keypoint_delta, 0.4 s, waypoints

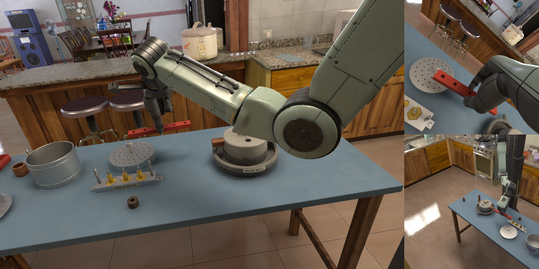R -162 329 658, -1 100 3, -19 -3 98, 8, tips 19 38 148, 21 76 150, 8 54 76, -13 51 68. Camera 479, -4 49 87, 100 9 0

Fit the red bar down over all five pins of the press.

R421511443498500503503502488t502518494i503483495m500500500r500501499
